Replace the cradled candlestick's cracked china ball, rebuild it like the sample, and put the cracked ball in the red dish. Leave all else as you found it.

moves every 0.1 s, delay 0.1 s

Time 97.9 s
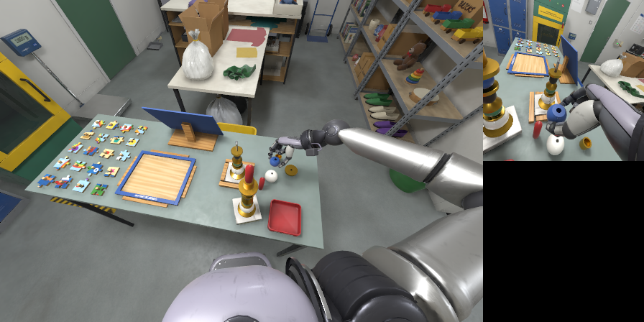C557 R530625327460587469438500579021t513514604i512558606m506537556r491535549e602568262 E495557

R543555481500515500500
R542556482500515499500
R537559484500513499500
R530561486500511500500
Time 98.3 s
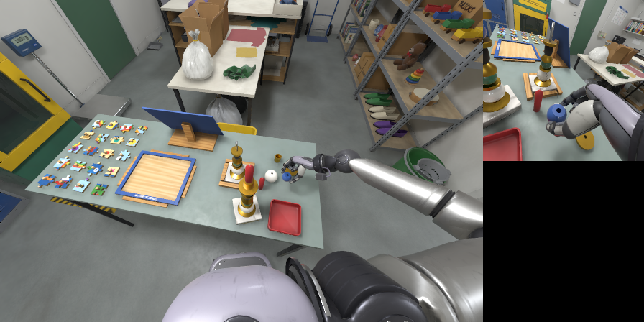C557 R544643322456586476452499588021t513514604i512558606m506537556r491535549e605576251 E495557

R521558490500508500500
R513551495500505499500
R507539498
R502526500
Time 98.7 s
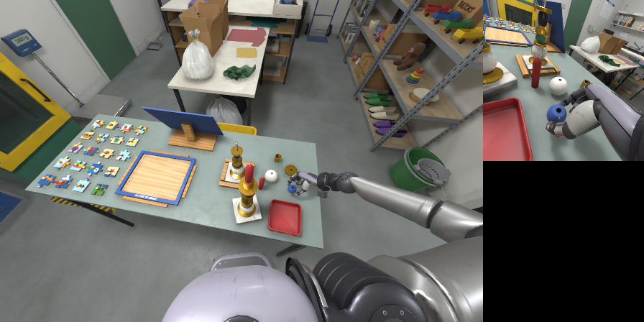C557 R550661319453586480459499591021t513514604i512558606m506537556r491535549e604576257 E495557

R500514500
hold
hold
hold
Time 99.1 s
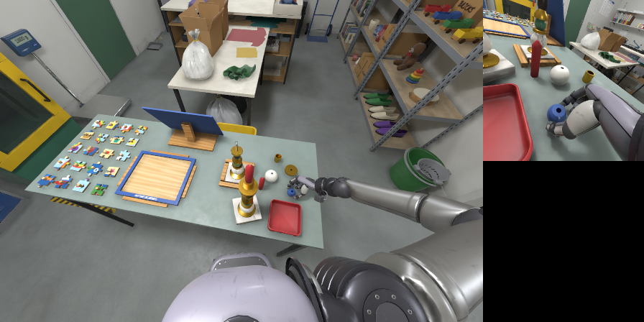C557 R551666319454586480460500592021t513514604i512558606m506537556r491535549e603576260 E495557

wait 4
R500500500
Rt499505500
hold
hold
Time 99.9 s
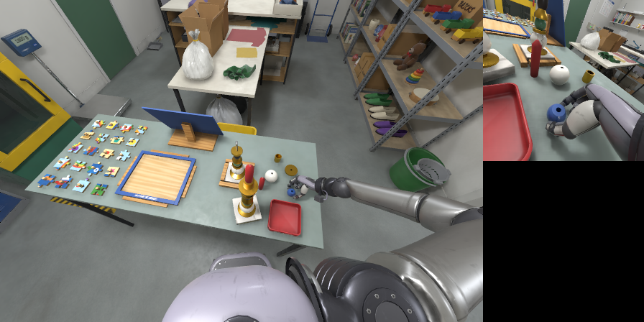C557 R551666319454586480460500592021t514514605i513558606m506537556r491535549e603576260 E495557

R499499500500499500500t499503499i500497499
R499499500500498500500t500500499i500500501
R499499500500497500500t500498500i500502500
R499499500500497500500t500497500i500503500
R499499500500497500500t500496500i500504499
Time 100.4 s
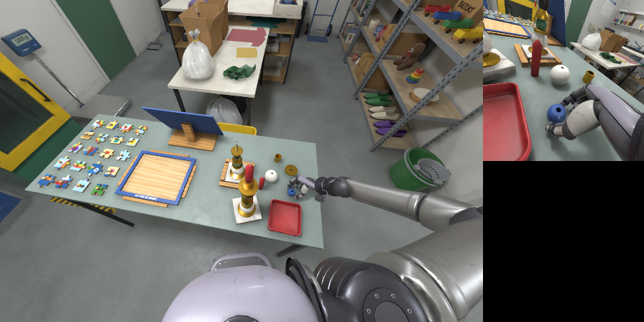C557 R551666319454586479458500591024t514512604i512560606m506537556r491535549e603576261 E495557

R499498500500497500500t500493500i500511500m500500502r500500502
R500493501t499489500i500515500m500500504r500499504
R501485501500500499500t499493500m500500505r500499504
R501471503500502500500r500499504
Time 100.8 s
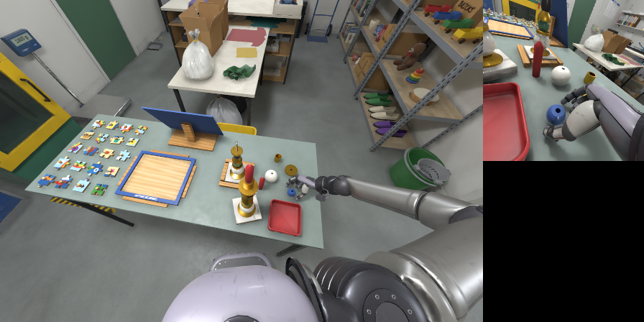C557 R551665319455587478456500590040t513503604i512574606m506537559r491534553e603576260 E495557

R498460506500503500500m500500503
R485456513500499500500
R471458521500494500500t500501500
R459461529500489499500e488478540
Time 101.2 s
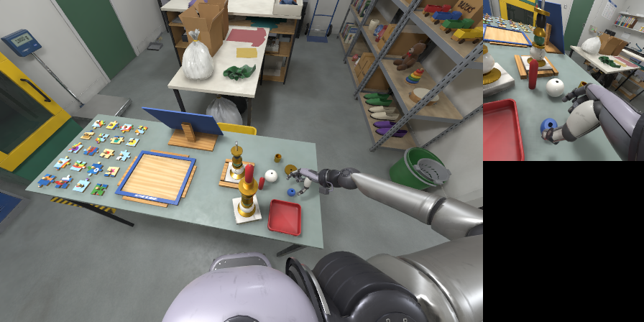C557 R548652323455587478455499590041t513502604i512576606m506537562r491534555e604574257 E495557

R451463533500487500500e481474550
R447464534500486500500e475477554
R445465533500485500500
R444464532500485500500
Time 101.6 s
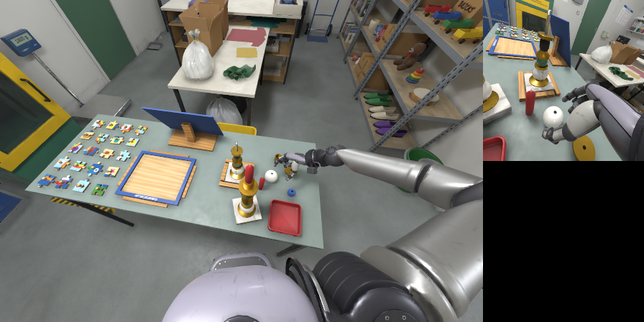C557 R533641333459587471442500582040t513503604i512576606m506537562r491534555e598566272 E495557

R443464530500485500500
R442464528500485501500
R442464526500485501500
R442466523500486501500
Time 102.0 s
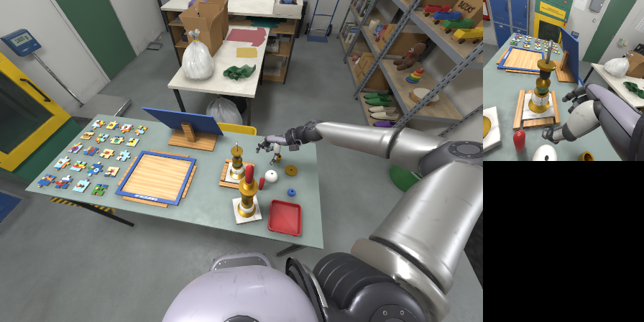C557 R516630342465587464429500571040t513503604i512576606m506537562r491534555e586560287 E495557

R445469517500487500500
R450480504500490500500
R458492491501493500500
R469500484501496500500
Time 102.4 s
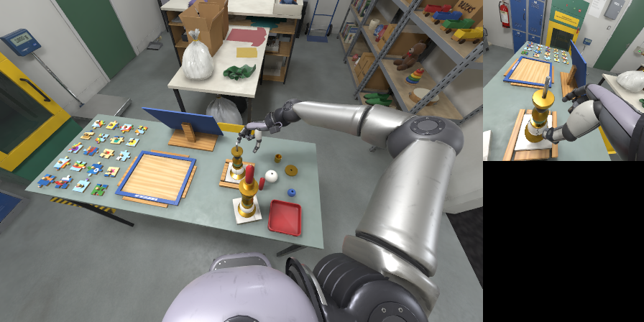C557 R500623345469586460421500561040t513503604i512576606m506537562r491534555e575557296 E495557

R478503482
R487503487
hold
hold
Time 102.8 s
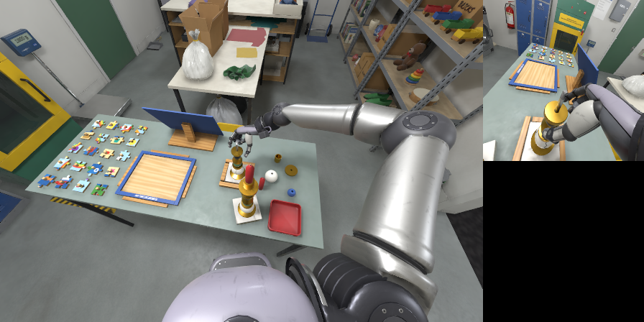C557 R494624341470587460420500560040t513503604i512576606m506537562r491534555e573556296 E495557

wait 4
R499500498
hold
hold
hold
Rt500504500i500497500
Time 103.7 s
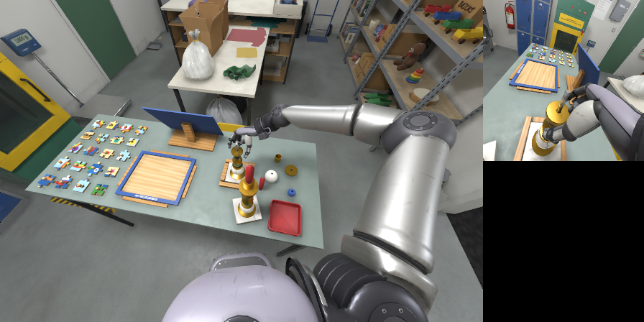C557 R494624341470587460420500560040t513503604i512576606m506537562r491534555e573556296 E495557

Rt500512500i500489500
Rt500512500
Rt500511500i500490500
Rt500499500i500499500
Rt500502500i501495500m500500499r500500499
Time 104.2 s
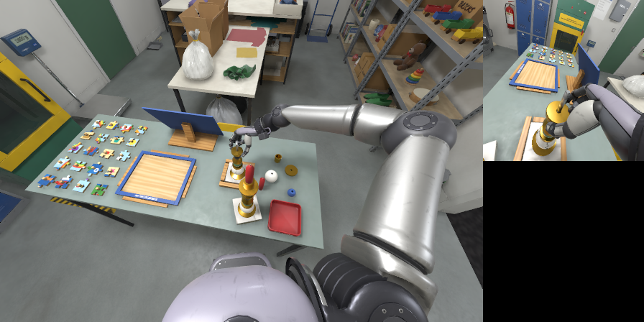C557 R494624341470587460420500560026t513513605i512567606m506537562r491534555e573556296 E495557

R498498499t500506499i501493499m500500497r500500497
R499494499
R499488499t501510499i501491499m500500497
R499476499i501491499m500500497r500500498
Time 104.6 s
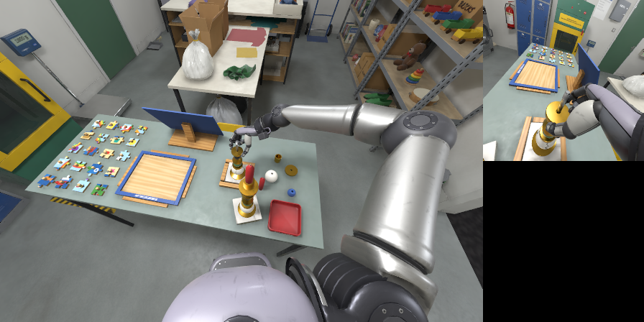C557 R494623341470587460420500560025t512513604i513565605m506537560r491534552e573555296 E495557

R499464499r500500498
R499453499m500500497r500500498
R500448498r500500498
R507454496
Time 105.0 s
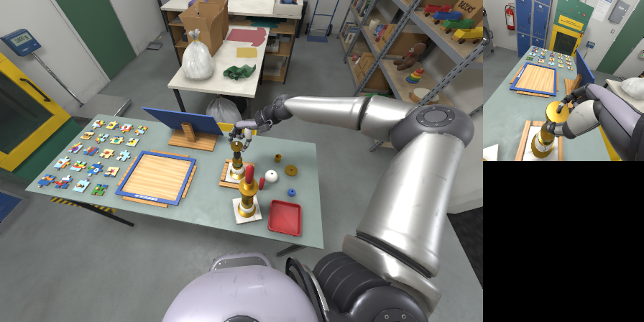C557 R494612341470587460420500560025t513514605i513565606m506537556r491534550e574549293 E495557

R516465492m500500498r500501498
R532480486e528498476
R546495481500502500500
R554512477500505500500m500501498r500501499
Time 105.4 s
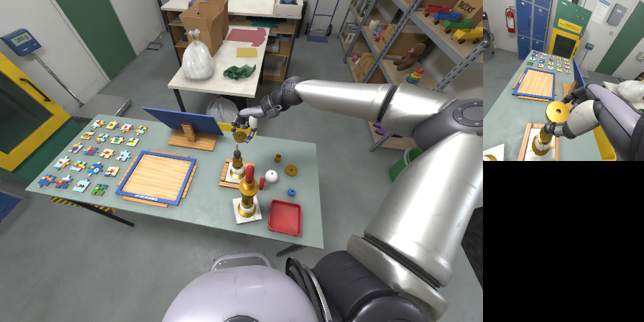C557 R501602338470587460420500560025t513514605i513565606m506537554r491534548e581546286 E495557

R555527476499509500500
R551539477499512500500
R547546479500514500500
R546550480500515500500
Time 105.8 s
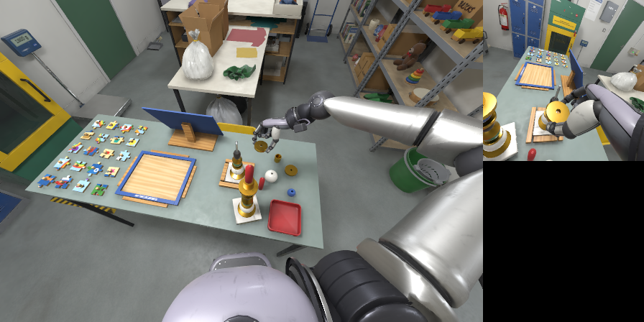C557 R518610331466587463427500568025t513514605i513565606m506538553r491535547e594553274 E495557

R545551480500516500500
R545552479500516500500
R545552479500516500500
R544552479500516500500
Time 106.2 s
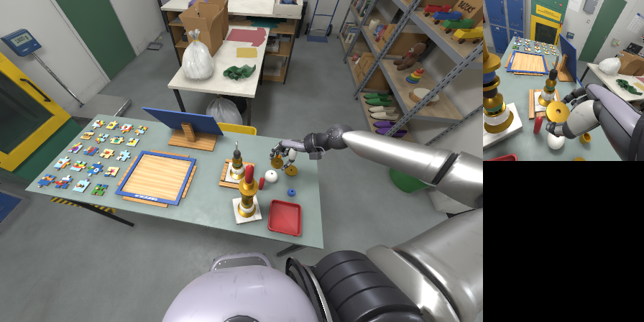C557 R533627325459586470440499580025t513514605i513565606m506538553r491535547e603565260 E495557

R542552480499516500500e510575442
R537556482499514499500e502564452
R532559485499512499500
R522557490500509499500
